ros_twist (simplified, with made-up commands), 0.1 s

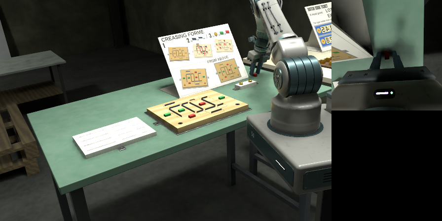R -92 -674 23, 11 -28 -95, -95 -32 -2, 32. Base. Camera 554 857 517, -10 -92 -38, -98 15 -10

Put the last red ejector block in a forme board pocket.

twist: {linear: {x: -0.002, y: -0.001, z: -0.003}, angular: {x: 0.00, y: 0.00, z: 0.00}}
gripper: {position: 0.009}
cmd_vel: {linear: {x: 0.000, y: 0.000}, angular: {z: 0.00}}
